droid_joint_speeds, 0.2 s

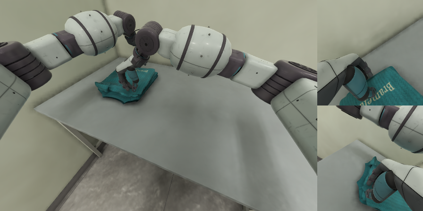R joints 120 23 -76 104 79 -66 13, 692 160 901, -1 -1 -100, 39 92 -1, 12, tips 21 41 153, 30 74 154, 6 74 154. L joints 126 30 -81 67 78 -70 17, 978 147 898, -13 5 -99, -93 34 14, 36, tips 22 -30 153, 30 -86 155, 6 -86 155. Torso joints 272. Base. Head 2 46. Camera 261 3 1222, 70 3 -72, 4 -100 0

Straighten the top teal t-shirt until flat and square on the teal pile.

[0.00, 0.00, 0.00, 0.00, 0.00, 0.00, 0.00, 0.90, 0.000, 0.000, 0.000, 0.000, 0.000, 0.000, 0.000, 0.000, 0.000, -0.01, -0.01, 0.00, -0.02, 0.00, 0.01, -0.01, 0.69, 0.000, 0.000, 0.000, 0.000, 0.000, 0.000, 0.000, 0.000, 0.000, 0.000, 0.000, 0.000, 0.00, 0.00, 0.00]
